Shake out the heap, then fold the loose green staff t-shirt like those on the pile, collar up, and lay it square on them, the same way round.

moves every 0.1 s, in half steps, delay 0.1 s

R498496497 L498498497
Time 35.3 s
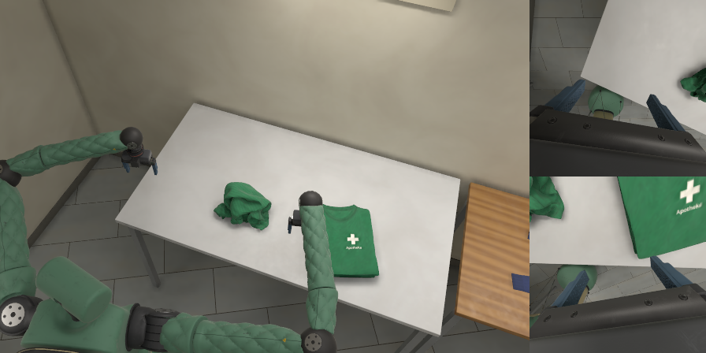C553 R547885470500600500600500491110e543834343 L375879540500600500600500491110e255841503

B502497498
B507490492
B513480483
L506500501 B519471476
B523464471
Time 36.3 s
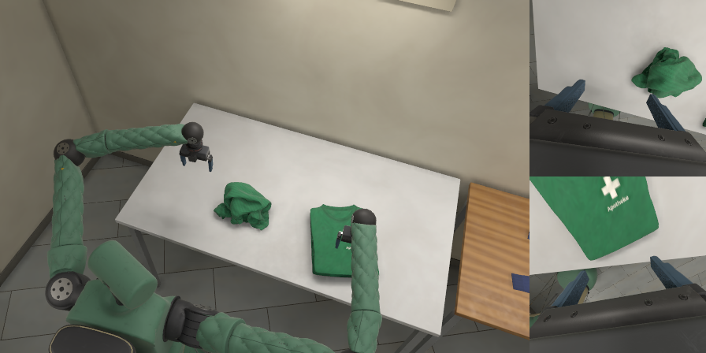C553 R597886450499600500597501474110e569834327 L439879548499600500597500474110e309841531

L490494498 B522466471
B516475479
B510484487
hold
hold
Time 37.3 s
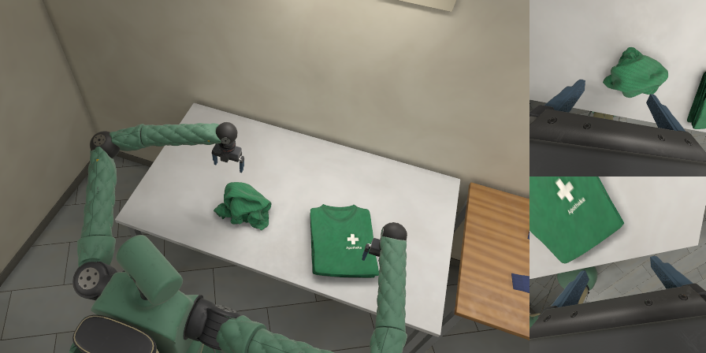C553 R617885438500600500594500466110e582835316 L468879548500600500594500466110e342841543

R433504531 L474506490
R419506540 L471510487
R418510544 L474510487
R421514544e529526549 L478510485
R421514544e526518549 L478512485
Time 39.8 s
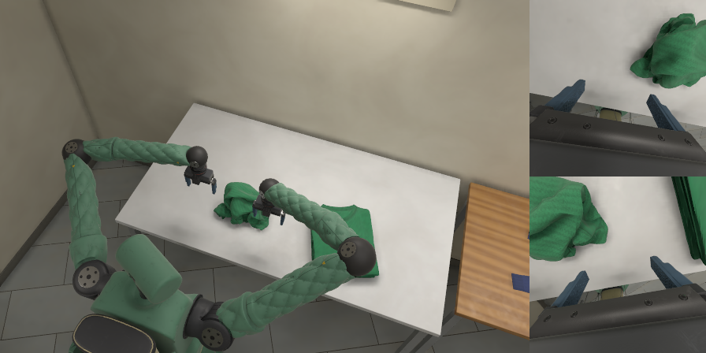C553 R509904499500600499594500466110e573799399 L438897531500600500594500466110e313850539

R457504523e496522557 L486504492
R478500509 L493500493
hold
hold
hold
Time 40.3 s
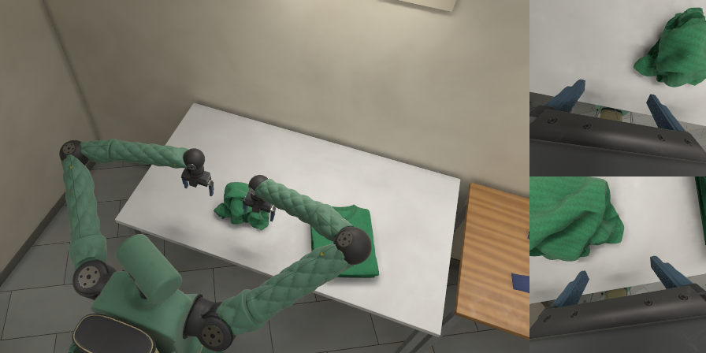C553 R501906503500600500594500466110e573802410 L435898530500600500594500466110e310851539

hold
hold
R500494497
L500496497
hold
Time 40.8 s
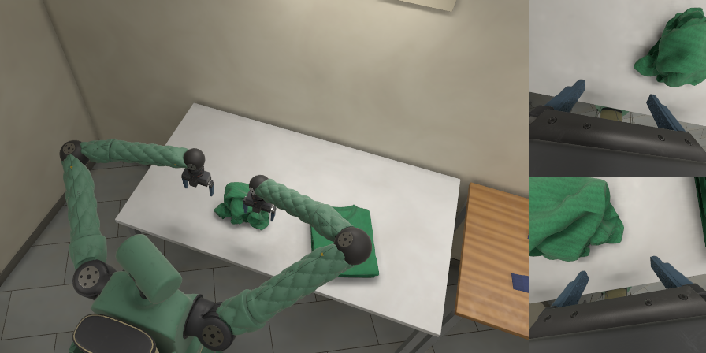C553 R502906503500600500594500466110e573802410 L435898530500600500594500466110e310851539

hold
hold
R500508511500500500460
R502522527500500500460e509534544
R503538541500500500460e516556559
R504550545500500500474e506550563 L499498499
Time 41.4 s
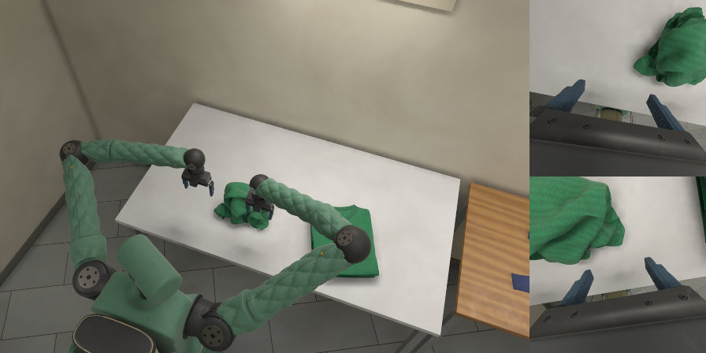C553 R502908506500600500594500466081e573805413 L435898529500600500594500466110e310851539

R504556539e495534561
R502556530e492528555
R501556520e495528550
R499560510e496532545
R499562507e496534543
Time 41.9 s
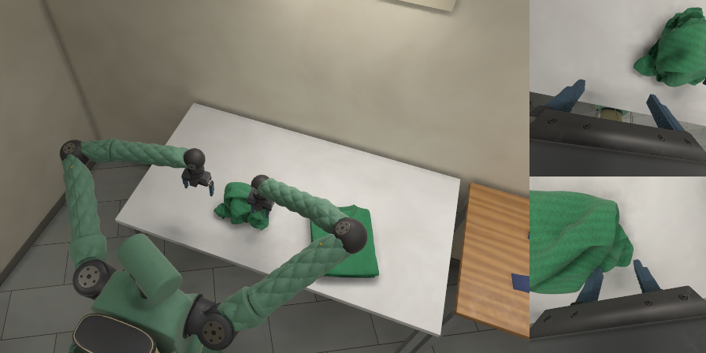C553 R503925516500600499594500466055e573815427 L435898529500600500594500466110e310851539

R500566503e496536543
R500552503e497530535
R500534500
R497516497
hold
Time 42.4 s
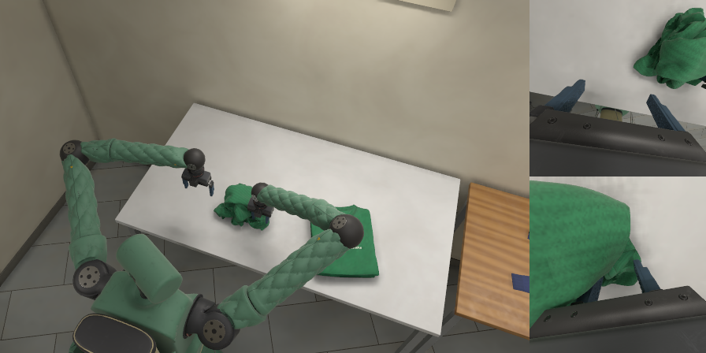C553 R503939518500600500594500466055e573820433 L435898530500600500594500466110e310851539

hold
hold
hold
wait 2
R500498497501498499490
R500498497501498499490
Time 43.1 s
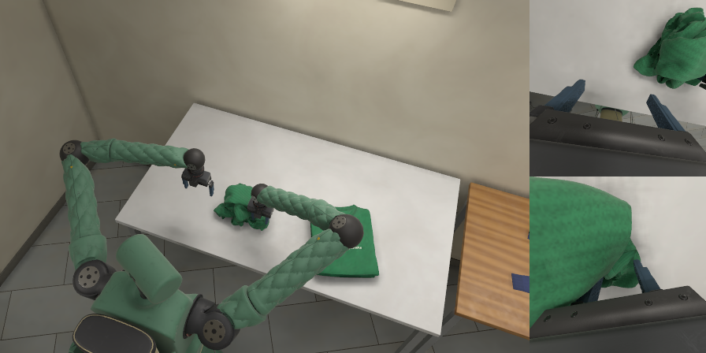C553 R503940517500600500594500467047e573820433 L435898529500600500594500466110e310851539

R499498499500500500490
R499498499500500500490
R500498497499500499490
R500498497499500499490
R500498500500500500490
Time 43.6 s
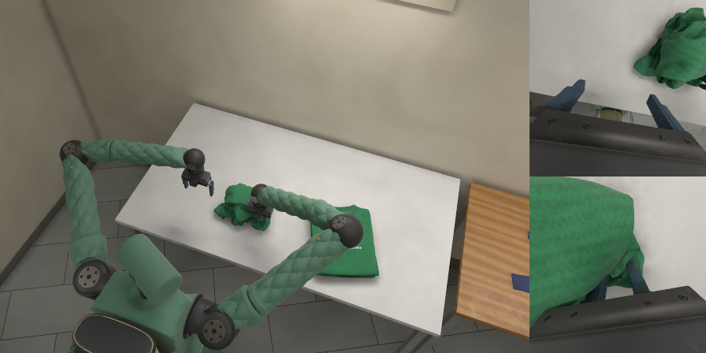C553 R503940517500600500594500467025e573820433 L435898529500600500594500466110e310851539

R500498500500500500490
R499498499500500500490
R500498497500500500492
R500496497500500500492
hold
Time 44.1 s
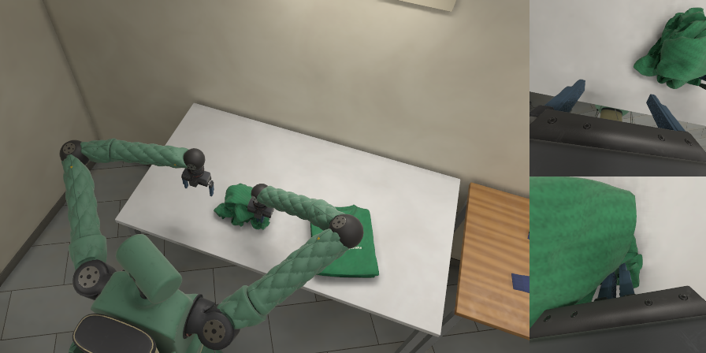C553 R503940517500600500594500467007e573820433 L435898529500600500594500466110e310851539

R499498499
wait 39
L499496499
R499494499e499504513 L499492499e507498504
R499486499e499496513 L500484497e507490504
R500476497e498486511 L500476497e507484504
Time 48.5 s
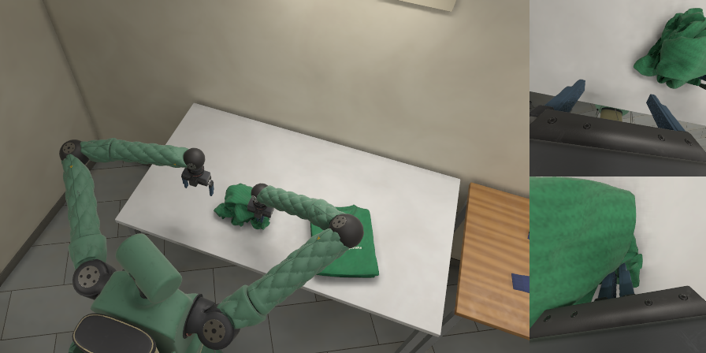C553 R503939517500600500594500467007e573820433 L435897530500600500594500466110e310850539

R500470497e498480511 L500470497e506478503
R499462499e498474511 L499462499e506472503
R499456499e498470511 L499456499e506468503
R499450499e497466509 L499450499e506464503
R499452499e497466509 L499452499e507466504
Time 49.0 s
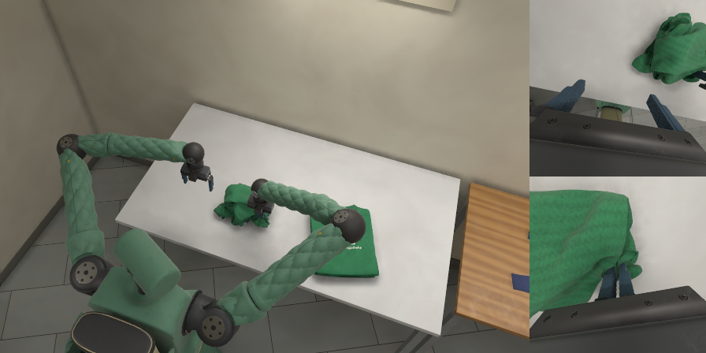C553 R503928517500600500594500467006e573809432 L436886530500600500594500466110e310839538

R499454499e499468510 L499456499e507468504
R499458499e499470513 L499458499e507468504
R500456497e498466511 L500454497e507464504
R500456497e498466511 L498456496e507466504
R499454499e498466511 L497456497e506466503
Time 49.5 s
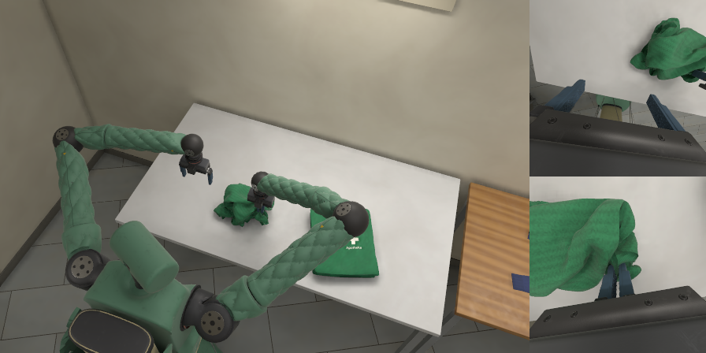C553 R503916517500600500594500467006e573798432 L436874529500600500594500466110e310828538

R499456499e499468513 L499456499e506466503
R497456497e499468513 L499456499e507466504
R497456497e498466511 L499456499e507464504
R499456499e498466511 L499456499e507464504
R500458497e499468513 L498458496e507466504
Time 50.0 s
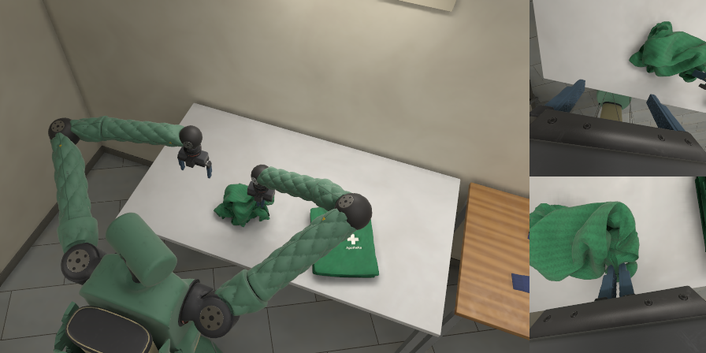C553 R503906517500600500594500467006e573788432 L435864530500600500594500466110e310819538

R500454497e499466513 L498456496e507464504
R499452499e496464513 L499452499e507462504
R499454499e496466513 L499454499e507464504
R499458499e498470514 L500460497e507468504
R499456499e499468513 L500458497e507466504
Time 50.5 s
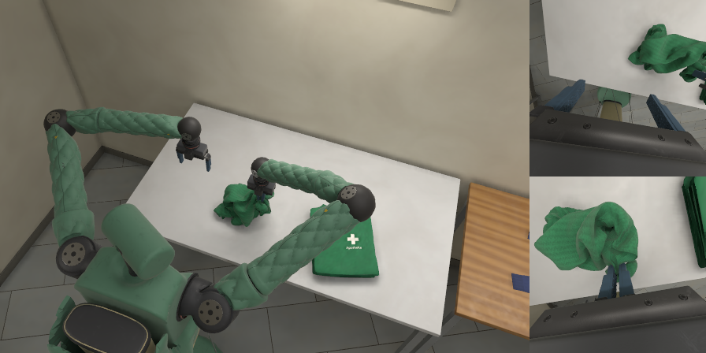C553 R503893517500600500594500467006e573775432 L436852530500600500594500466110e310805538

R499454499e498466511 L499454499e507464504
R500456497e498468511 L497456497e507466504
R498458496e496470513 L498458496e507468504
R499458499e498470514 L500458497e507468504
R499456499e498470514 L499456499e507468504
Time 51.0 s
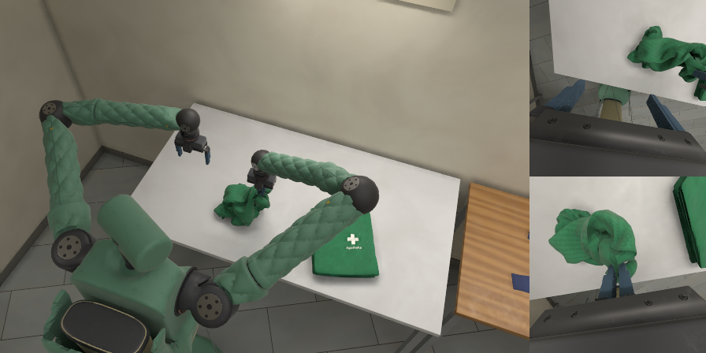C553 R503882517500600500594500467006e573763432 L436840529500600500594500466110e310793538

R499456499e498468514 L499456499e507466504
R499456499e498466514 L497456497e507464504
R500454497e496464513 L498454496e507462504
R498456496e496468513 L498456496e507466504
R497454497e498468511 L499454499e507466504
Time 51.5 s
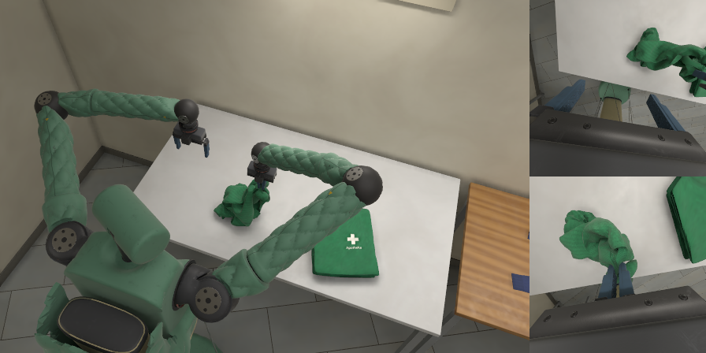C553 R503872517500600500594500467006e573754432 L436830529500600500594500466110e310784538

R499460499e498472514 L499460499e507470504
R499460499e498472514 L499462499e509470505
R499464499e498472517 L500464497e509470505
R500470497e498476517 L498470496e507474504
R500478497e498486517 L498480496e507484504
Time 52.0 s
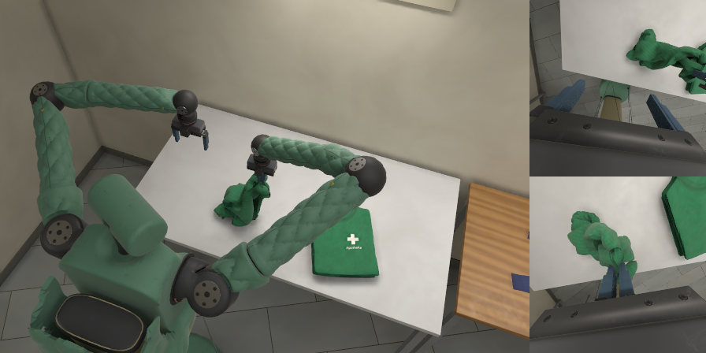C553 R503861517500600500594500467006e573741433 L436819530500600500594500466110e310772539

R497486497 L497488497
R499492499
hold
hold
hold
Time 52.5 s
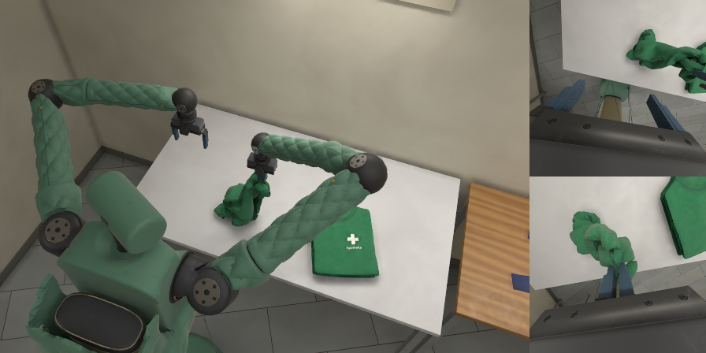C553 R503860517500600500594500467006e573740433 L435818530500600500594500466110e310770538

hold
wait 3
R492476503504500498500 L485502502500502497500
R485452508506500497500 L469508504501504493500
R475428512508500497500 L452514507502506489500
R469414515510502495500 L441518510502508489500
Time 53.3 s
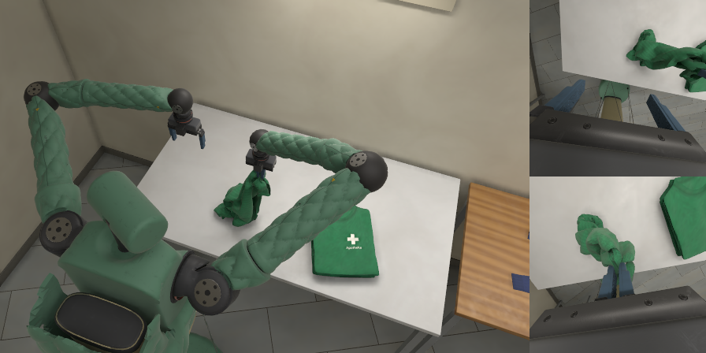C553 R502854519501600503594500467006e572737432 L432820530503600500593497464110e305772537

R468406517510502495500e479466499 L437522512504508487500
R469406518511500497500e484476499 L441524510502508486500
R475408518511500497500e500500500 L448526509501508487500
R479408519510500495500e500500503 L452526510501508487500
R485410519511500497500e487484502 L458528510502508489500
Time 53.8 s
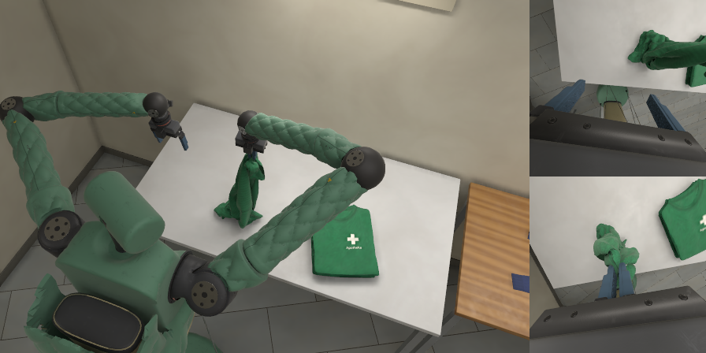C553 R493827525505599513594500466006e569728427 L414828534517598502589485456110e280784526

R484408518511500497500e479470499 L458528507504508487500
R482406516511500497500e476468499 L459528503502508486500
R481404515513500495500e489488503 L459528503502508486500
R482406516514498497500e502508507 L463530501502508486500
R488408519515496498500e500502503 L469532501501510487500
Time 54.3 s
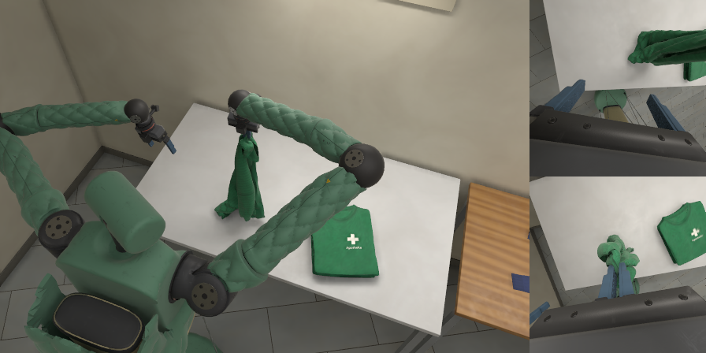C553 R488801530508597525594500467006e566721424 L403837536530595502582475449110e262792514

R492408520517492499500e494490495 L473534502501510487500
R489404520520490502500e494486492 L472536501501510487500
R488406519520490502500e494488492 L472534498501510487500
R488406519520488502500e494490495 L472536498500510486500
R488404519521488501500e494492495 L473540497498510487500
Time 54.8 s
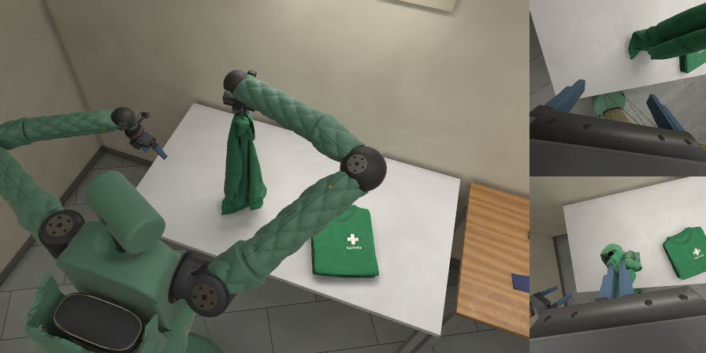C553 R485779536505592540597505475006e565718419 L395846537541591499574466442110e253797504

R489402520523490502500e494492497 L474542498501510487500
R491402522523490502500e496492499 L477544498501510487500
R492400523521488501500e494492500 L480544498500510486500
R494402521520488502500e494494503 L483544495500512486500
R495404520520488502500e495496506 L483544495501510487500
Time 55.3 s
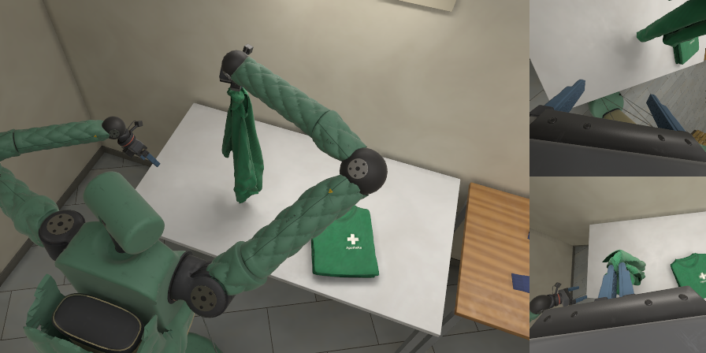C553 R481750543498581558599511488006e564714414 L388860537553585494562456434110e243803492

R498424514517492502500 L489534495501508490500
R499448507513494501500 L493524496500506494500
R503472503 L498510496500502497500
R503488500
R501498496501500501500
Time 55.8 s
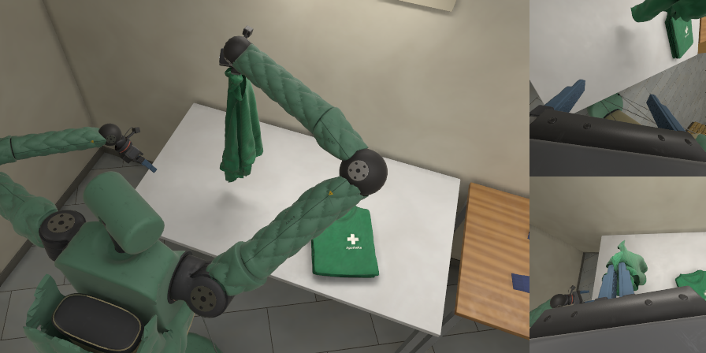C553 R481738547494576565599512494006e564713413 L386866537557581491556453432110e241804489

L501496499
R501496496
hold
L501496496
L504496496
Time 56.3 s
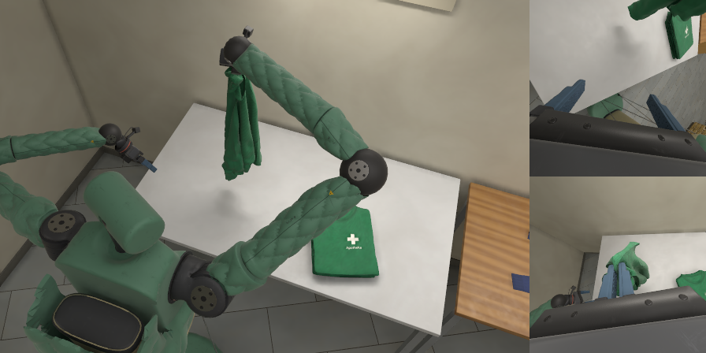C553 R480738547494575565599513494006e564713413 L386866537557582491556453432110e241804489

hold
hold
L501496496
hold
E501500
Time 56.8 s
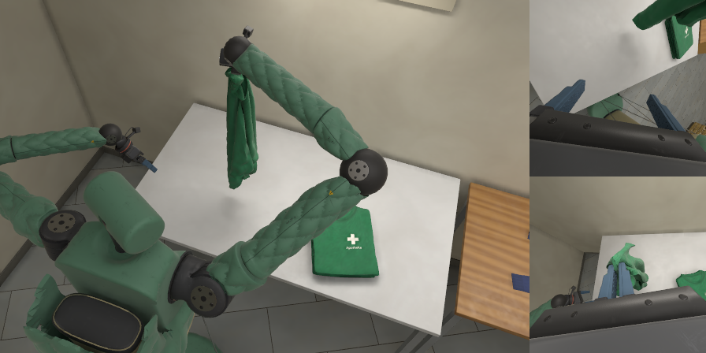C553 R481738547494575565599513494006e564713413 L386866537557582491556453432110e241804489

E516498
E543494
E569490
E580488
E569490
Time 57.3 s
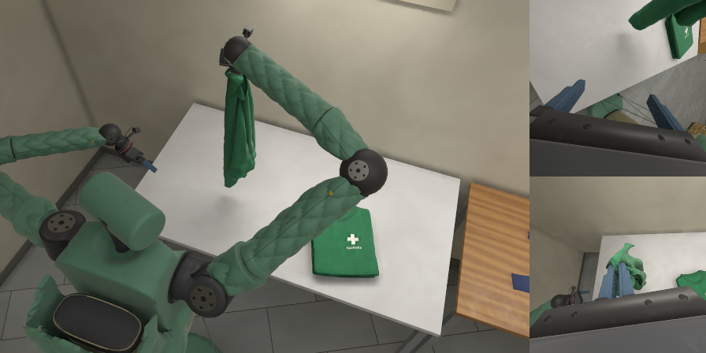C553 R480738547494575565599513494006e564713413 L386866537557582491556453432110e241804489

hold
hold
hold
hold
hold
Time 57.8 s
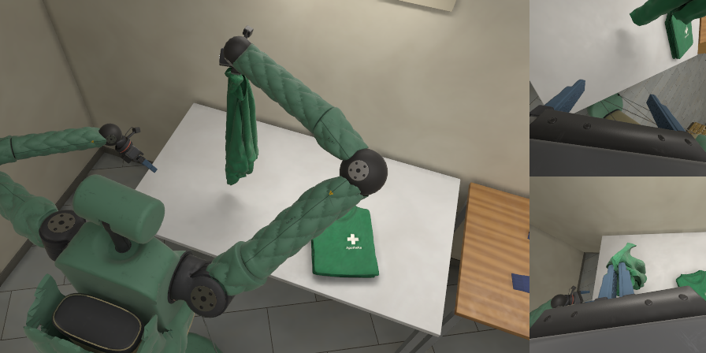C553 R481738547494575565599513494006e564713413 L386866537557582491556453432110e241804489

hold
hold
hold
hold
hold
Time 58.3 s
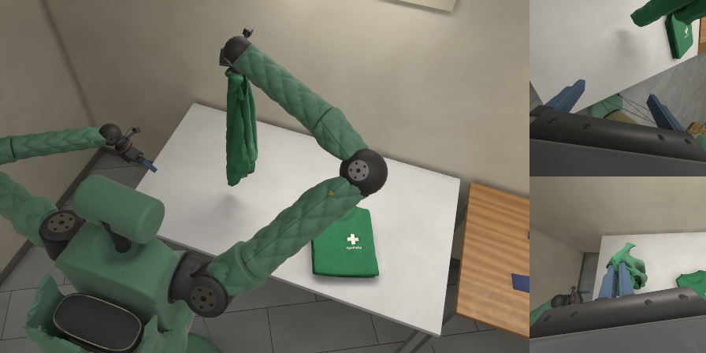C553 R481738547494575565599513494006e564713413 L386866537557582491556453432110e241804489

hold
hold
hold
hold
hold
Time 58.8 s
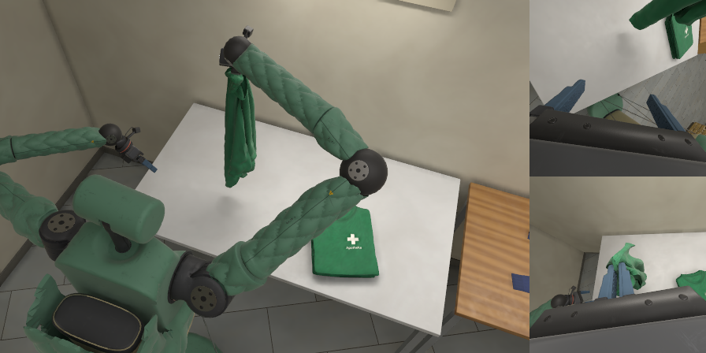C553 R481738547494575565599513494006e564713413 L386866537557582491556453432110e241804489

hold
hold
hold
hold
hold
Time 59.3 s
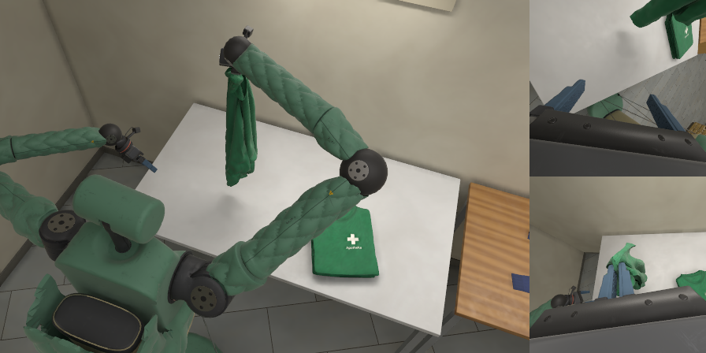C553 R481738547494575565599513494006e564713413 L386866537557582491556453432110e241804489

hold
hold
hold
hold
hold
hold
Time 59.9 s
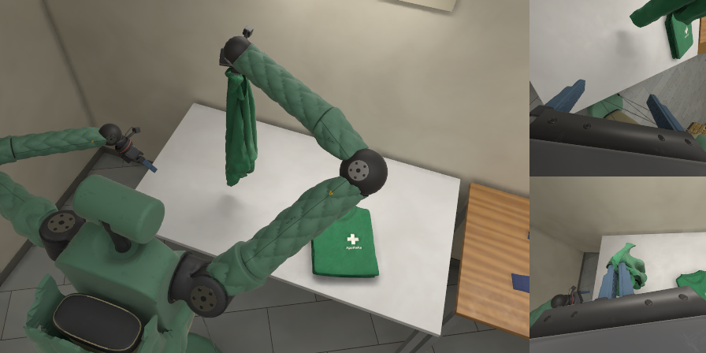C553 R481738547494575565599513494006e564713413 L386866537557582491556453432110e241804489

hold
hold
hold
hold
hold
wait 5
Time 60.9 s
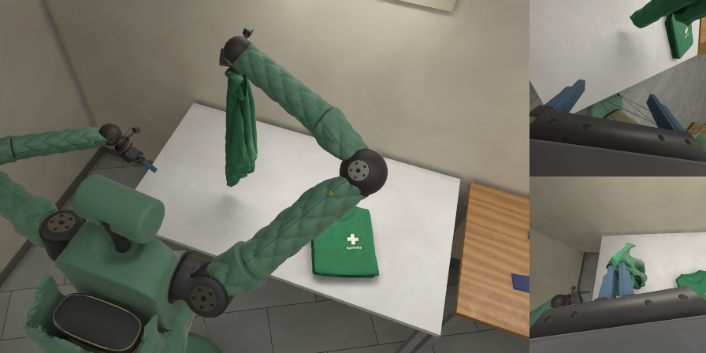C553 R481738547494575565599513494006e564713413 L386866537557582491556453432110e241804489

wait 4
L507500497495498498500
L512504497487492495500
L518506496481488493500
L521508497477486493500
L522510496474484492500
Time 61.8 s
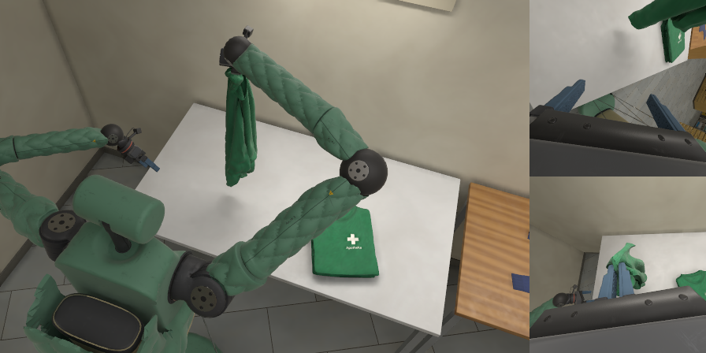C553 R481738547494575565599513494006e564713413 L389868537561578487558444441110e242805491

L524510495473482490500
L524510495475482489500
L523510494476484491500
L524508495476484491500
L522508496474484492500
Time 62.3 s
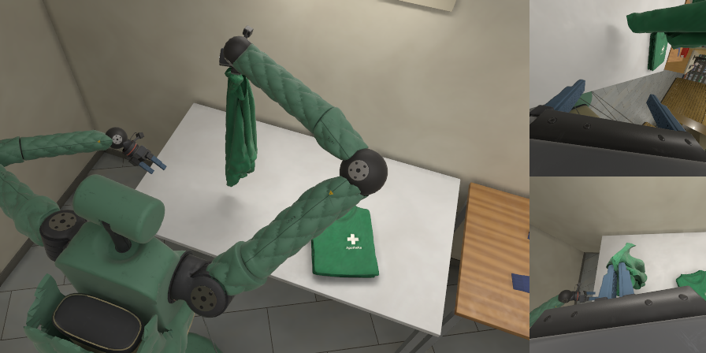C553 R480738547494575565599513494006e564713413 L395871536570568479560428467110e245808494

L522510496473484490500e516512519
L525510497475484489500
L523508498476484491500
L523508498474484492500
L523508498476484491500
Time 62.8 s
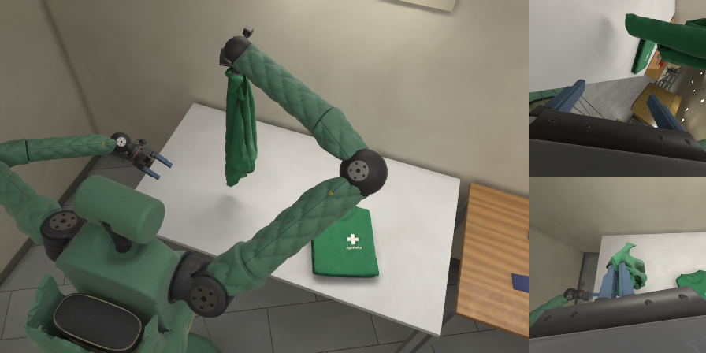C553 R481738547494575565599513494006e564713413 L401874536579556475557418495110e247811497

L522508496476484491500
L523508498475482489500
L523508498475482489500
L523510498474484492500
L522510499474484492500
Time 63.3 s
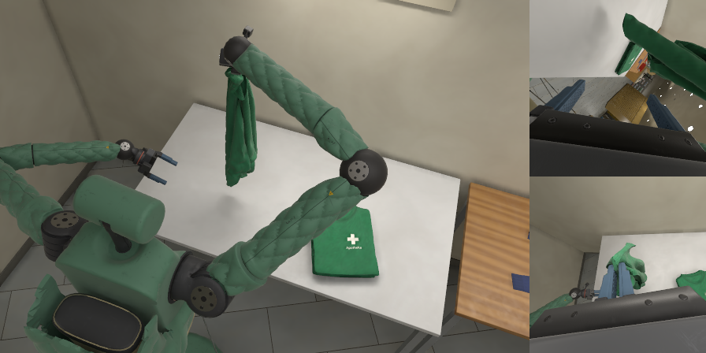C553 R481738547494575565599513494006e564713413 L408878537588542477547415524110e249817499

L522508501475484489500
L522508499475484489500
L523510498474484492500
L524508500474484492500
L522508501475482489500
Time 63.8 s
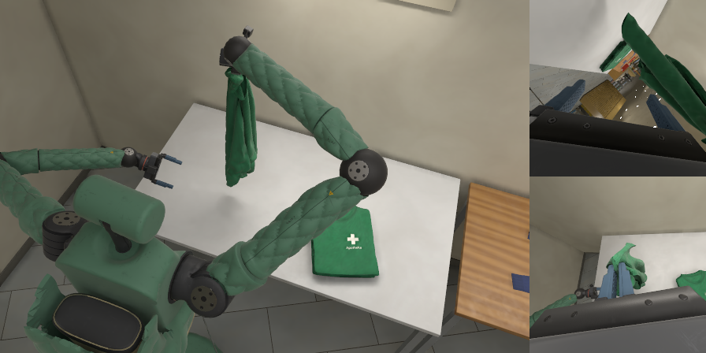C553 R481738547494575565599513494006e564713413 L413881537594530481535421550110e252823500

L522510501475482489500e516534506
L522510499474484492500e516534506
L522508501476484491500e515538504
R502498495 L522510501474482492500e515546500
L521508502476484491500e516548497
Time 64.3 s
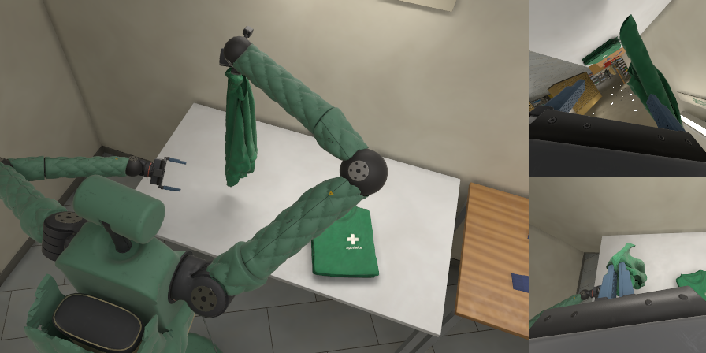C553 R481739547494575565599513494006e564713413 L419884538598518491519434572110e254832499

L520510500475484489500e517560490
L521512502475482489500e515566484
L522510501474482492500e517564484
L521510503474484492500
L523510503475484489500
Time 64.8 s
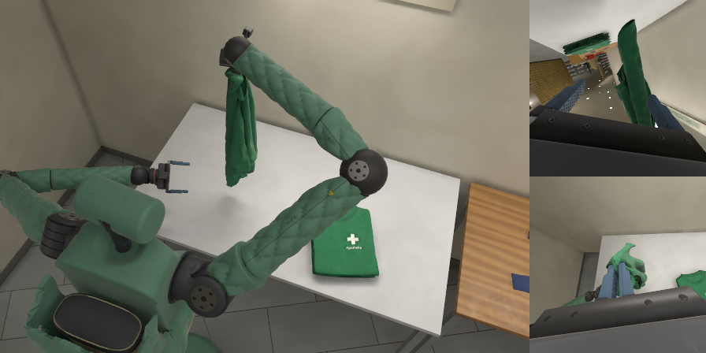C553 R480738547494575565599513494006e564713413 L425888540600509504501453588110e256846495

L521510502475484489500e521574473
L521510502476482491500
L521512502474482492500
L521512502474484492500
L519510502476484491500
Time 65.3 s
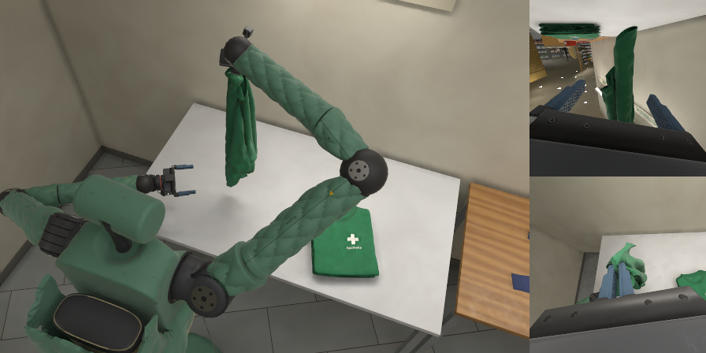C553 R481738546494575565599513494006e564713413 L430892541598503518484476596110e260864487

L519512502475482489500
L519512502476484491500
L518510501481486493500
L511504499487490495500
L505500497
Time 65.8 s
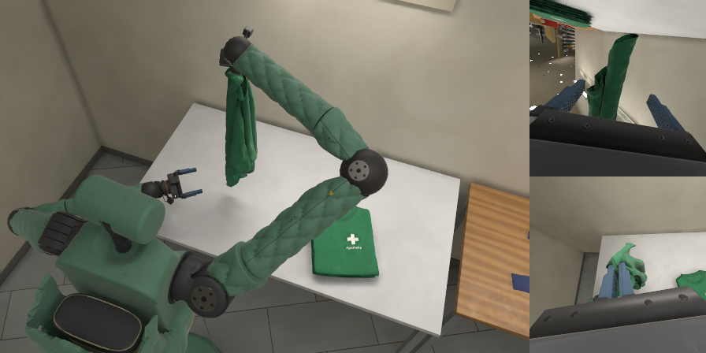C553 R481738546494575565599513494006e564713413 L435895542595500531469499595110e267883475

hold
hold
hold
hold
R502496495497506503500
R501498493493512508500
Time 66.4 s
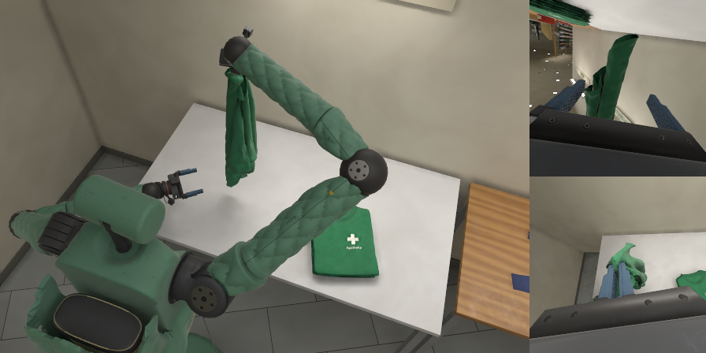C553 R481739547494576565599513494006e564713413 L435895542595500532468500595110e268884475

R499500494489516514500
R502500495486520517500
R502500495483520516500 L501498497
R501500493483520516500e488502527
R499500494484522518500
